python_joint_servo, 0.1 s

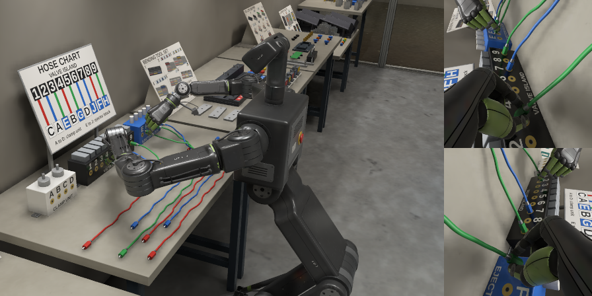R joints 76 54 -81 83 111 -44 -85, 601 -231 917, 55 3 -84, 1 100 4, 2, tips 13 35 124, 17 58 126, 6 45 62, -10 43 56, -22 42 51. L joints 74 38 -78 89 83 -41 -54, 601 78 918, 57 -3 -82, -1 100 -4, 2, tips 14 -35 124, 16 -59 126, 7 -45 62, -10 -43 56, -22 -42 51. Torso joints 392. Base. Camera -368 1544 1804, 31 -85 -43, -93 -36 5
right.servo_j([1.332, 0.940, -1.417, 1.449, 1.939, -0.765, -1.481])
right.gripper.move(0.002)
right.move_thumb(0.013, 0.035, 0.124)
right.move_index(0.017, 0.058, 0.126)
right.move_middle(0.006, 0.045, 0.062)
right.move_ring(-0.010, 0.043, 0.056)
right.move_little(-0.022, 0.042, 0.051)
left.servo_j([1.286, 0.662, -1.361, 1.546, 1.440, -0.708, -0.943])
left.gripper.move(0.002)
left.move_thumb(0.014, -0.035, 0.124)
left.move_index(0.016, -0.059, 0.126)
left.move_middle(0.007, -0.045, 0.062)
left.move_ring(-0.010, -0.043, 0.056)
left.move_little(-0.022, -0.042, 0.051)
torso.move(0.392)
base.move(0.000, 0.000, 0.000)

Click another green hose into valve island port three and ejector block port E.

right.servo_j([1.373, 0.896, -1.464, 1.360, 2.008, -0.845, -1.485])
right.gripper.move(0.001)
right.move_thumb(0.015, 0.045, 0.121)
right.move_index(0.017, 0.048, 0.122)
right.move_middle(0.006, 0.045, 0.063)
right.move_little(-0.021, 0.042, 0.050)
left.servo_j([1.295, 0.626, -1.354, 1.474, 1.526, -0.770, -0.985])
left.gripper.move(0.000)
left.move_thumb(0.015, -0.045, 0.122)
left.move_index(0.017, -0.048, 0.122)
left.move_middle(0.006, -0.045, 0.063)
